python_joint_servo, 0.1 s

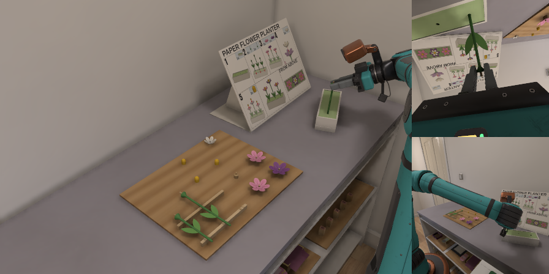R joints 46 10 101 65 81 -109, 676 -348 167, 64 62 -45, -70 72 0, 16. Camera -219 568 819, 73 -36 -58, -45 -89 -1
arm.servo_j([0.801, 0.170, 1.757, 1.133, 1.415, -1.900])
arm.gripper.move(0.016)

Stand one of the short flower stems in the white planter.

arm.servo_j([0.801, 0.172, 1.768, 1.135, 1.409, -1.911])
arm.gripper.move(0.010)
